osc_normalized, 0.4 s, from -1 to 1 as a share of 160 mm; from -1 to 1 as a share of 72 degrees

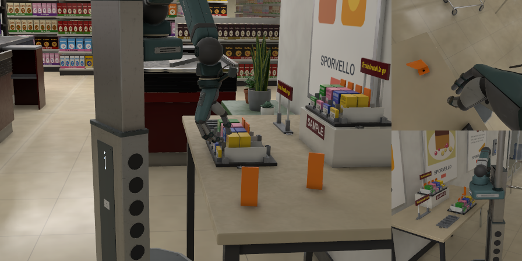R -77 -615 1001, 57 -21 -80, -79 14 -60, 16, tips 15 31 124, 21 62 125, 4 62 125. Base. Camera -928 -1681 1348, 56 79 -24, 82 -58 1

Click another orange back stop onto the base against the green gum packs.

[-0.073, -0.441, -0.012, -0.236, 0.178, 0.357, 0.65, 0.000, 0.000, 0.000, 0.000, 0.000, 0.000, 0.000, 0.000, 0.000, 0.000, 0.000, 0.000]
